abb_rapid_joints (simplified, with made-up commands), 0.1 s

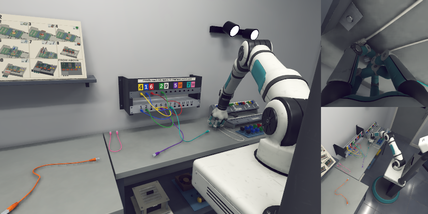R joints 32 56 73 10 40 -127, 672 -348 866, 23 -1 -97, 4 100 0, 9, tips 0 -10 138, -14 5 115, 7 10 135, -8 14 136, 20 8 90. Torso joints 703. Base. Camera -144 447 1308, 87 -40 -27, -41 -91 2
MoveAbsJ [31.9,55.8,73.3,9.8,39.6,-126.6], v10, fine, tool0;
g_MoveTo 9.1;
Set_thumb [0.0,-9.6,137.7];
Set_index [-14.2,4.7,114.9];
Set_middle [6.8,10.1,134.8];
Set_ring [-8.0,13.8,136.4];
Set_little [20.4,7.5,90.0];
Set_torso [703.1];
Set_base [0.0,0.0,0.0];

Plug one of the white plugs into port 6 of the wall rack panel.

MoveAbsJ [31.8,56.2,73.1,9.8,39.7,-126.5], v30, fine, tool0;
g_MoveTo 0.0;
Set_thumb [0.0,11.8,126.4];
Set_index [-19.0,6.2,106.4];
Set_middle [0.8,1.0,130.9];
Set_ring [-4.2,4.8,134.4];
Set_little [19.8,6.8,93.3];
Set_base [0.1,0.0,0.0];
